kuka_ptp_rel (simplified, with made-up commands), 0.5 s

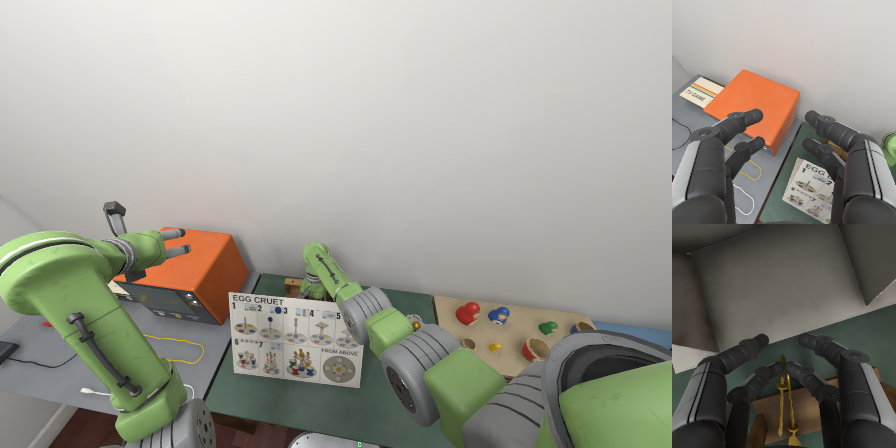R joints -19 40 5 31 52 -113 -4, 512 19 860, -33 16 -93, 52 86 -3, 32, tips 18 -24 147, 18 24 146, -18 7 146, -18 -7 146. L joints 21 -25 81 99 59 -133 133, 507 319 1302, 76 12 -64, 15 -99 0, 46, tips 18 31 146, 18 -32 146, -18 -31 147, -18 31 146. Torso joints 835. Base. Camera 116 -11 1686, 71 -11 -69, -16 -99 0

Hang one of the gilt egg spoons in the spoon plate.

R: PTP_REL {A1 0.85, A2 -11.04, A3 12.85, A4 5.32, A5 13.27, A6 -4.07, A7 22.87}
R: GRIP(31.9)
L: PTP_REL {A1 0.02, A2 0.04, A3 -0.06, A4 -0.02, A5 -0.02, A6 0.05, A7 -0.04}
L: GRIP(46.1)
